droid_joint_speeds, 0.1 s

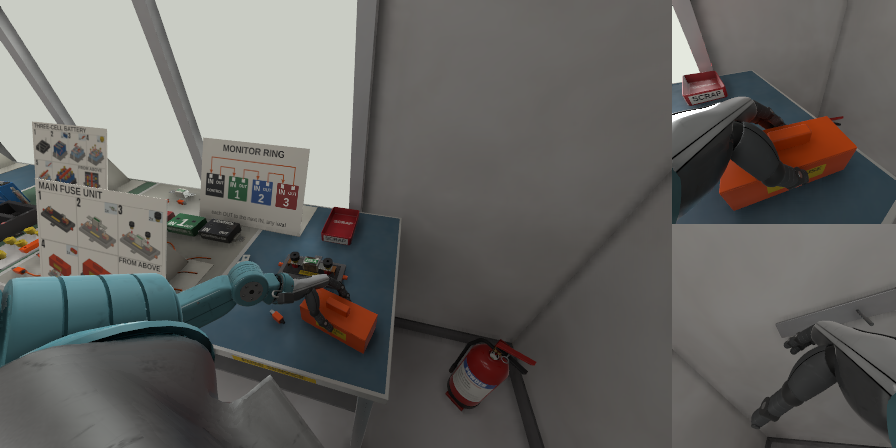R joints 59 61 -39 138 21 -98 140, 522 -306 358, 84 31 -44, 34 -94 -1, 96, tips 15 -12 123, 21 106 124, 4 106 125. L joints -32 39 16 129 57 -41 36, 351 280 49, 17 -65 -74, -97 -25 1, 64, tips 15 -7 124, 21 -86 126, 4 -87 125. Torso joints 343. Base. Head 44 38. Camera 118 60 561, 57 55 -61, 69 -72 0

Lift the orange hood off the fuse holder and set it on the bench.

[0.00, 0.00, 0.00, 0.00, 0.00, 0.00, 0.00, 0.00, 0.000, 0.000, 0.000, 0.000, 0.000, 0.000, 0.000, 0.000, 0.000, 0.00, 0.00, 0.00, 0.00, 0.00, 0.00, 0.00, 0.47, -0.005, 0.110, 0.010, -0.001, -0.070, 0.005, -0.003, -0.045, 0.005, 0.000, 0.000, 0.000, 0.00, 0.00, 0.00]
